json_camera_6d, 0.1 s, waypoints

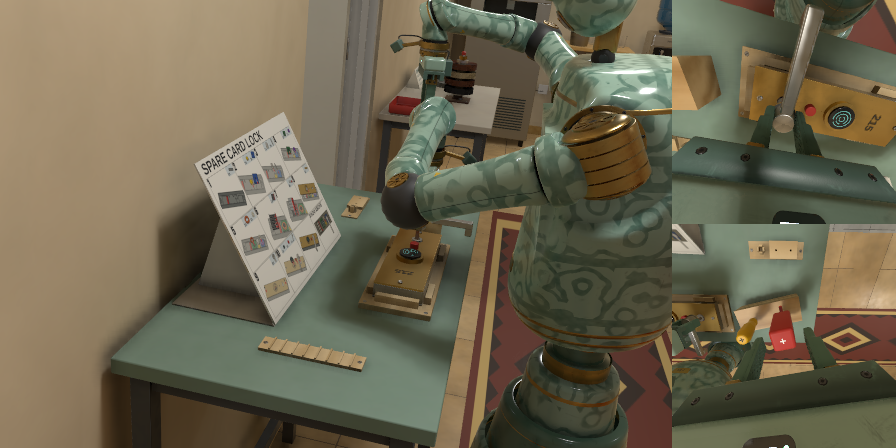R 211 -273 1639, -8 92 37, 1 -37 93, 54. L 173 -13 1453, -8 92 37, -24 35 -91, 27. Base. Camera 613, 8 -92 -37
{"right": {"position": [0.211, -0.273, 1.639], "rotation": [-0.997, -0.078, -0.021, 0.010, -0.375, 0.927], "gripper": 0.054}, "left": {"position": [0.173, -0.013, 1.453], "rotation": [0.967, 0.159, -0.197, -0.242, 0.346, -0.906], "gripper": 0.027}, "base": [0.000, 0.000, 0.000]}

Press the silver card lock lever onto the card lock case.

{"right": {"position": [0.211, -0.272, 1.638], "rotation": [-0.996, -0.081, -0.021, 0.011, -0.381, 0.925], "gripper": 0.054}, "left": {"position": [0.173, -0.009, 1.453], "rotation": [0.970, 0.156, -0.189, -0.233, 0.346, -0.909], "gripper": 0.019}, "base": [0.000, -0.001, 0.000]}
